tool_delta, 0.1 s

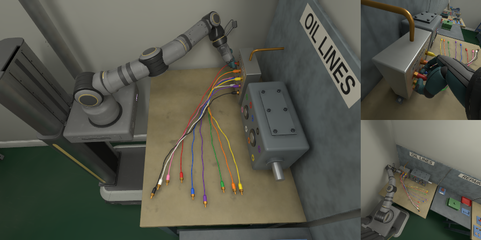R 206 674 718, 55 82 12, 0 14 -99, 4, tips 11 28 89, 15 52 92, 5 38 53. Base. Camera 810, -6 84 54, 100 7 0

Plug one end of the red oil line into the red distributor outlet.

R483504464499495493510t500491501i499509499m500500503 B500500500
